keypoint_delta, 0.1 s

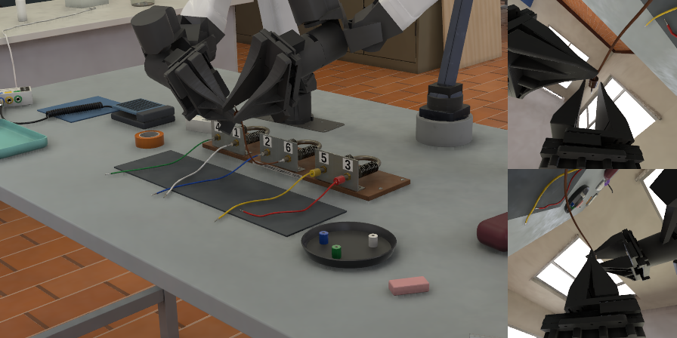R -40 349 1223, 57 11 -82, 74 -51 44, 0. L -42 329 1187, -78 23 -58, 62 45 -65, 24. Camera 1293, -1 33 94, 100 4 0

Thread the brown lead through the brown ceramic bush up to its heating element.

R501500500500499501500499501 L498497495499499500500497498
